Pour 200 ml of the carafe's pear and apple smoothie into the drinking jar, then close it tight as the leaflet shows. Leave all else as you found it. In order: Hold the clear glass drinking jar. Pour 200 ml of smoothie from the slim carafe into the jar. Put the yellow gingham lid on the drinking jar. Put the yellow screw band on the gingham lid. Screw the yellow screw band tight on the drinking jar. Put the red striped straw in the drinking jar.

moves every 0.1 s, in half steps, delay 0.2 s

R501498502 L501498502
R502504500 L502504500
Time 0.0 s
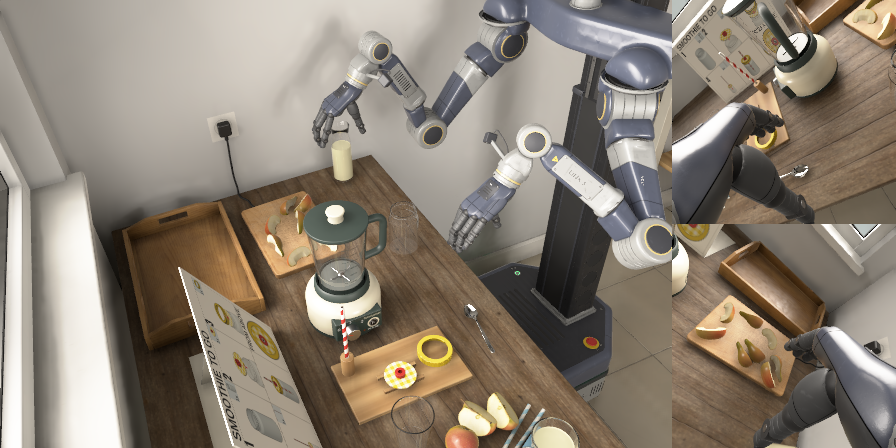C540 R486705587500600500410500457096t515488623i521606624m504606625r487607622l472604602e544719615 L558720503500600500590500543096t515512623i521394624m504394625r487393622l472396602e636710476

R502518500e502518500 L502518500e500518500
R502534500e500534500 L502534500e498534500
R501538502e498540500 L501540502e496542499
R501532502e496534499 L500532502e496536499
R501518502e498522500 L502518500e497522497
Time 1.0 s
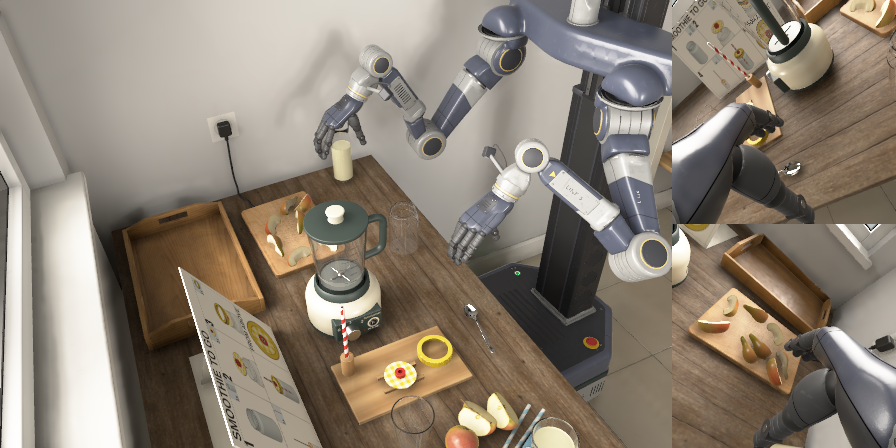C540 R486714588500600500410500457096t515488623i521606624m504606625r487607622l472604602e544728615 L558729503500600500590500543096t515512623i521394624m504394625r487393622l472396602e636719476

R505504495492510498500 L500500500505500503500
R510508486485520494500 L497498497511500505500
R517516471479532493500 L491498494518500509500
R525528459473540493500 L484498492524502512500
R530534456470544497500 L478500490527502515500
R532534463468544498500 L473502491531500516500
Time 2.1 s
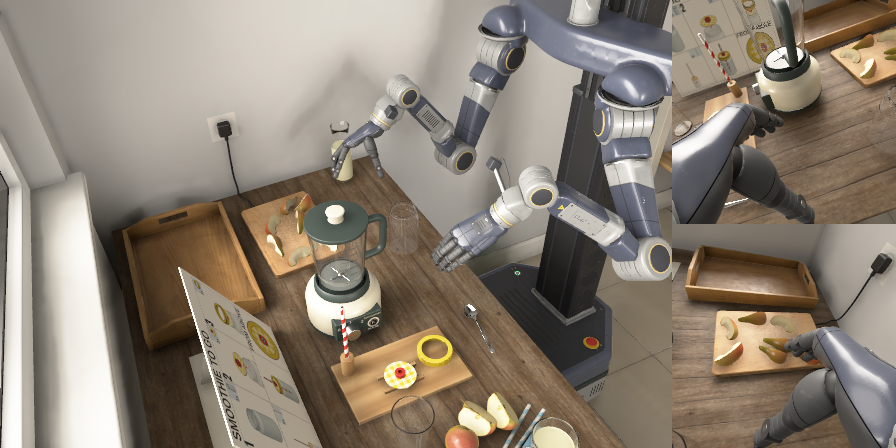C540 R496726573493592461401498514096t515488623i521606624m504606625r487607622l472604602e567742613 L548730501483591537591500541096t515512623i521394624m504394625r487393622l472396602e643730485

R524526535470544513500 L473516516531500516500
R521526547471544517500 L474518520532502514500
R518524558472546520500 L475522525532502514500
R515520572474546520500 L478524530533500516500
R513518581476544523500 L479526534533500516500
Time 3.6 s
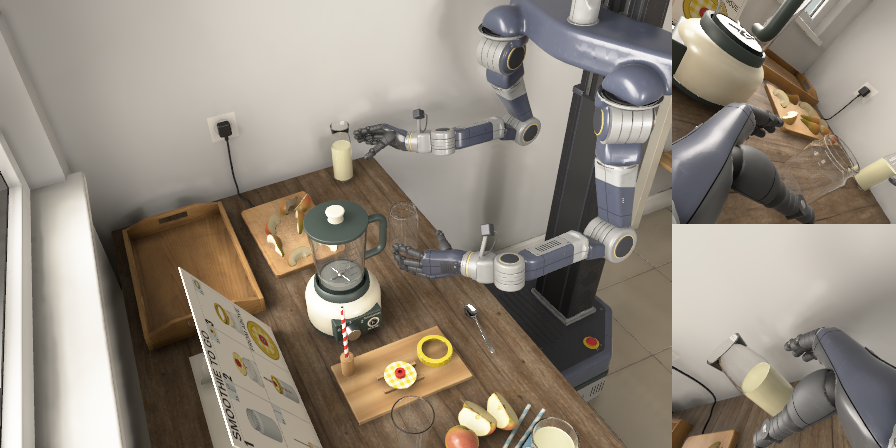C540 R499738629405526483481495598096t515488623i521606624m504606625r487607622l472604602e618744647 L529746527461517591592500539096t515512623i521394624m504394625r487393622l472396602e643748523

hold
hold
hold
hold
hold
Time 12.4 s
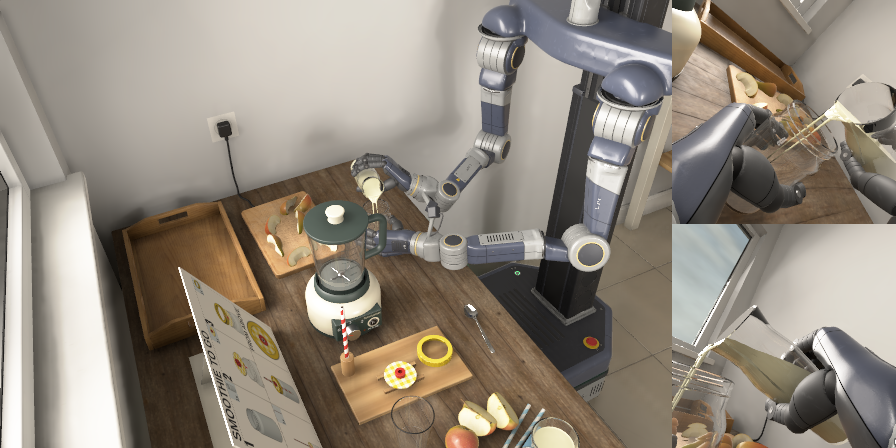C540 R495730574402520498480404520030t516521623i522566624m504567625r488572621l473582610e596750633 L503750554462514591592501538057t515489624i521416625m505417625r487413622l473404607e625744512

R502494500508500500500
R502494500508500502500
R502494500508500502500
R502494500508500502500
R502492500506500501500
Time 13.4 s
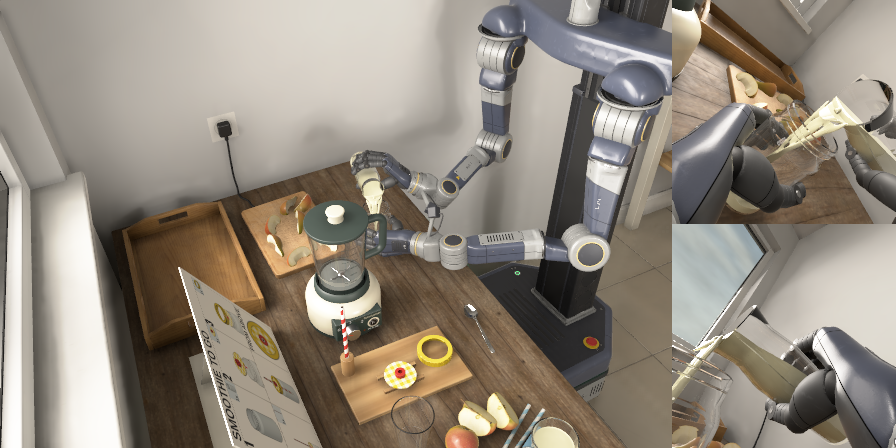C540 R495728573402518501482402507030t516521623i522566624m504567625r488572621l473582610e597750634 L503750554462514591592501538057t515489624i521416625m505417625r487413622l473404607e625744512

R504494499508500502500
R502494499508500500500
R502492500506500500500
R502492500506500501500
R502494499508498502500
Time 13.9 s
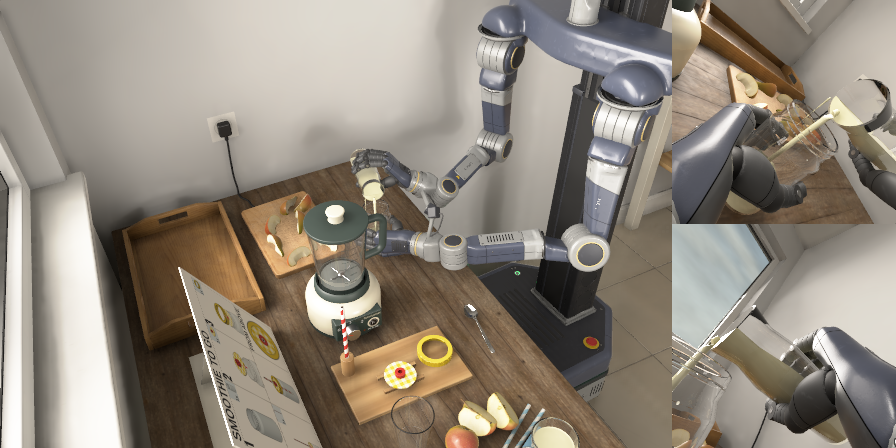C540 R495727573401517502483401501030t516521623i522566624m504567625r488572621l473582610e597750635 L503750554462514591592501538057t516489624i521416625m505417625r487413622l473404607e625744512

R502494499508498502500
R502492500506500501500
hold
hold
hold
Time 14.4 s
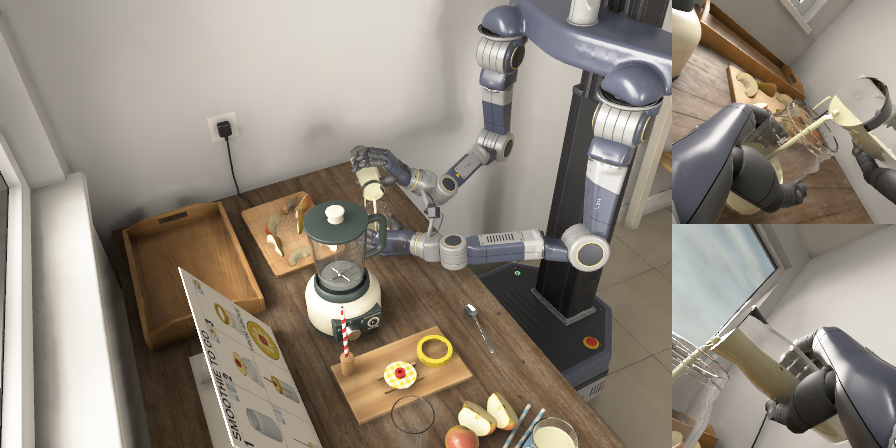C540 R495725573401515503485401494030t516521623i522566624m504567625r487572621l473582610e598750635 L503750554462514591592501538057t516489624i521416625m505417625r487413622l473404607e625744512

hold
hold
hold
hold
hold
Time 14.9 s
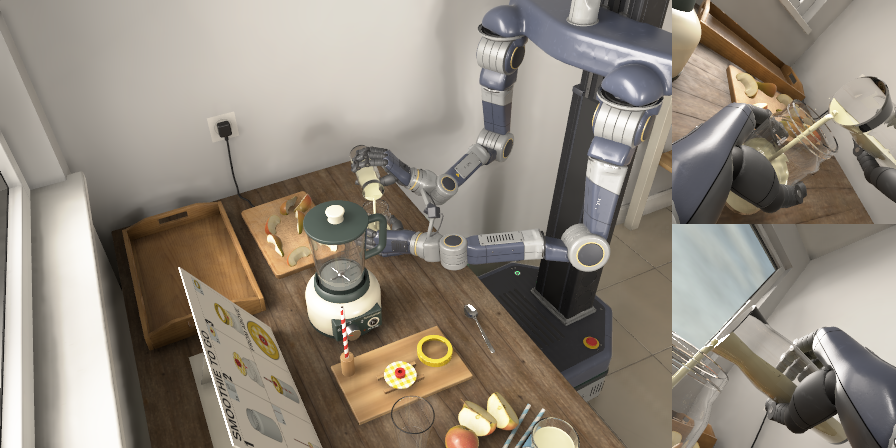C540 R495725573401515503485401494030t516521623i522566624m504567625r487572621l473582610e598750635 L503750554462514591592501538057t516489624i521416625m505417625r487413622l473404607e625744512

hold
hold
hold
hold
hold
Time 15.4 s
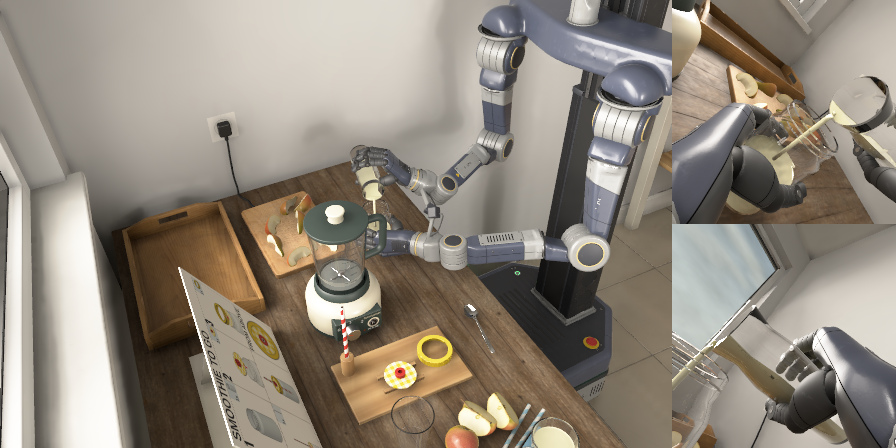C540 R495725573401515503485401494030t516521623i522566624m504567625r487572621l473582610e598750635 L503750554462514591592501538057t516489624i521416625m505417625r487413622l473404607e625744512

R504500501
R503506503490500498500
R501512504479500495500
R501514504470500495500
R501516504467500494500
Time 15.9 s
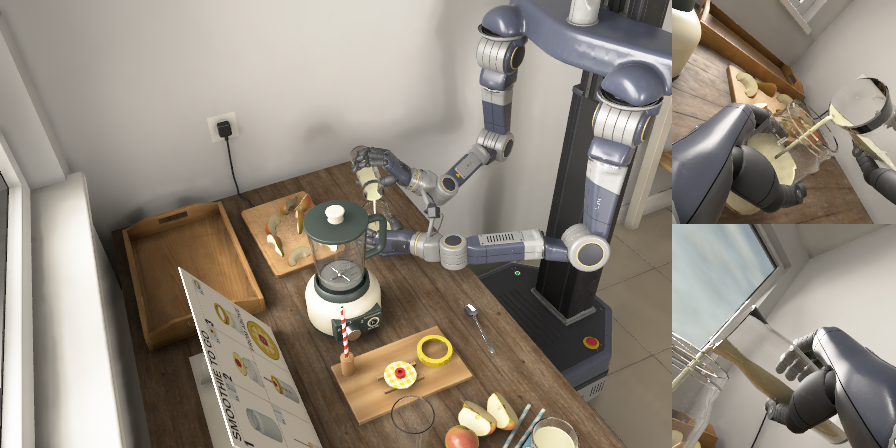C540 R495726573401516502484401497030t516521623i522566624m504567625r487572621l473582610e598750635 L503750554462514591592501538057t516489624i521416625m504417625r487413622l473404607e625744512

R501516504465500491500
R501516502465500491500
R501514502465500493500
R501514504465500493500
R502512507465500491500
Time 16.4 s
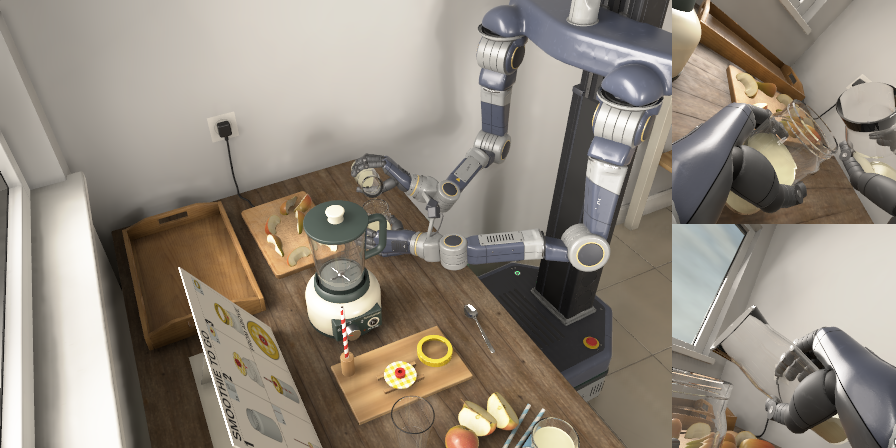C540 R495731574402522496478407528030t516521623i522566624m504567625r487572621l473582610e595750633 L503750554462514591592501538057t516489624i521416625m504417625r487413622l473404607e625744512

R500508510465502491500
R492506525467504492500 Lt503455487i499524497m500515497r500506500l500503501
R483506541467506494500
R478512556467508494500
R473516565467508494500 Lm500515497l500504502
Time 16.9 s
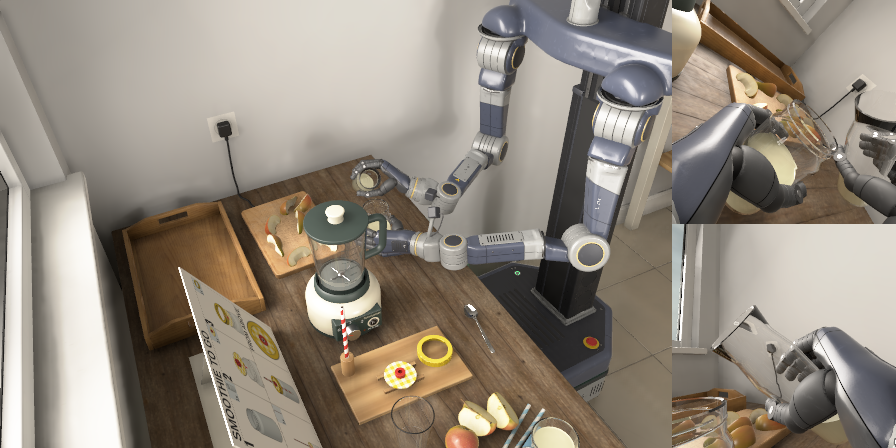C540 R494735576404526489473423558030t516521623i522566624m504567625r487572621l473582610e594750631 L503750554462514591592501538057t516489624i521416625m504417625r487413622l473405607e625744512

R471516573466508496500
R473514576466510496500
R475510576466510496500
R477504575466510498500 Ll500501501
R481496576466510498500
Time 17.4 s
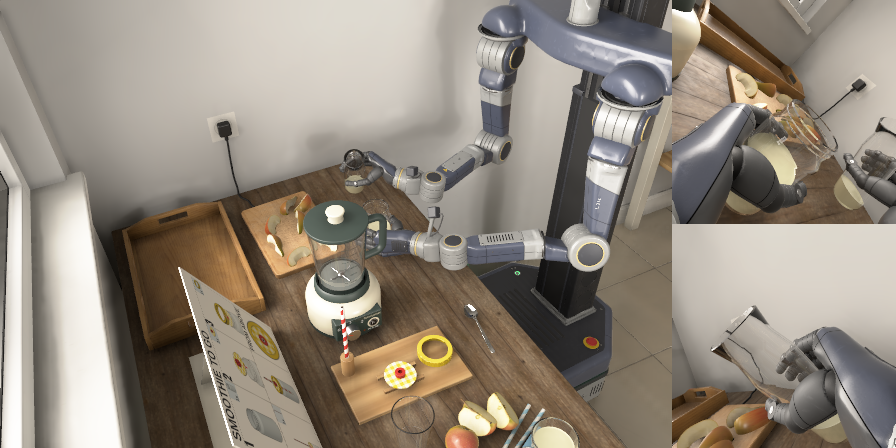C540 R486739595404526488475448582030t516521623i522566624m504567625r487572621l473582610e596750633 L503750554462514591592501538057t516488624i521416624m504417625r487413622l473406608e625744512

R483492576466508498500
R485486575467508500500
R488482571467510500500
R492488566471508499500
R497498555477506500500
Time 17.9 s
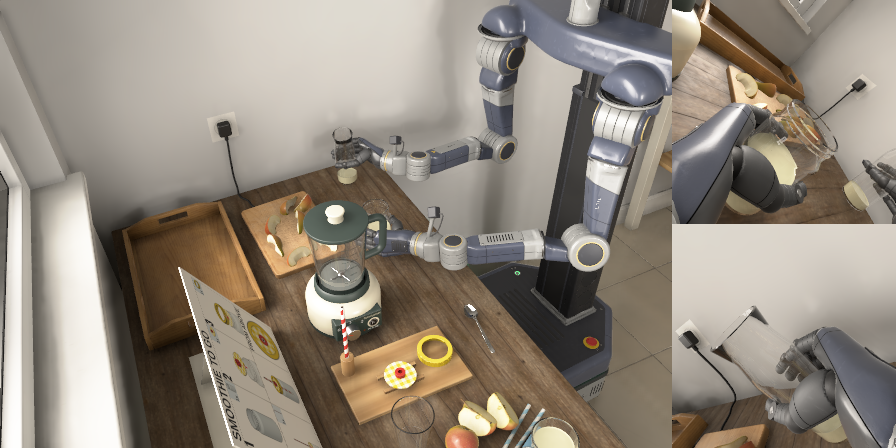C540 R480739616404523487482479596030t516522623i522566624m504567625r487572621l473582610e600750634 L503750554462514591592501538057t516488624i521417624m504417625r487413622l473405607e625744512

R500512531487504501500
R501522511496502499500
R501524502
R502520500
R502512499
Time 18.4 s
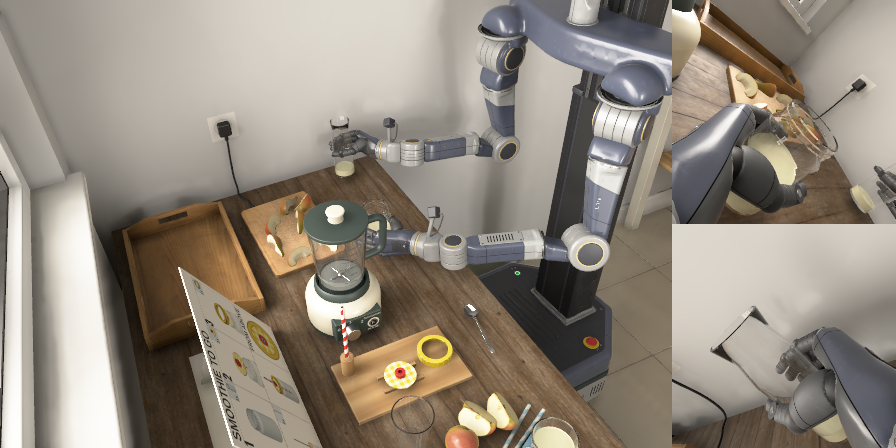C540 R479740627403521488487496599030t515522623i522566624m504567625r487572621l473582610e602749634 L503750554462514591592501538057t517488624i521417624m504417625r487413622l473405607e625744512

hold
hold
R502500500498500500500t503530491i499484495m500491497r500496499l500499500
Rt501510498i499494499m500497499r500499500l500499500
Rt500499500i500501500m500501500r500501500l500501500
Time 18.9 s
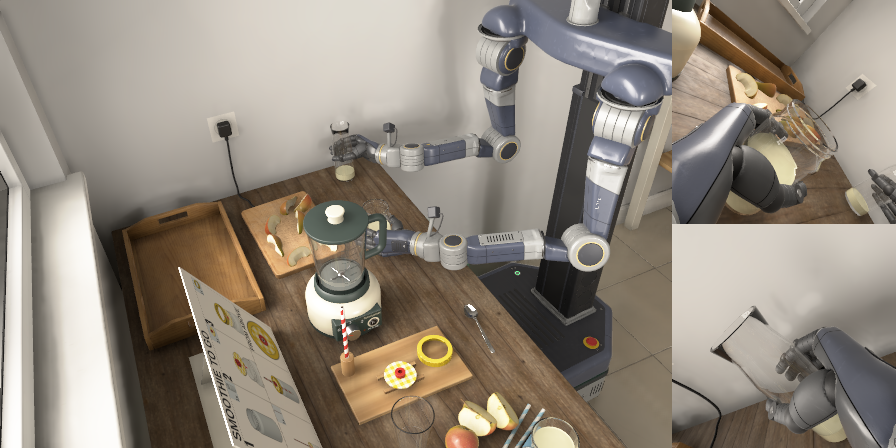C540 R479743627403521488487496599030t515522623i522566624m504567625r487572621l473582610e602749635 L503750554462514591592501538057t517488624i521417624m504417625r487413622l473405607e625744512

Rt500498500i500502500m500502500r500502500l500503500
Rt500498500i500502500m500503500r500503500l500504500
Rt500498500i500503500m500504500r500504500l500505500
Rt500488501i500515501m500515500r500511500l500508498
Rt500483501i500520501m500518500r500515500l500510496
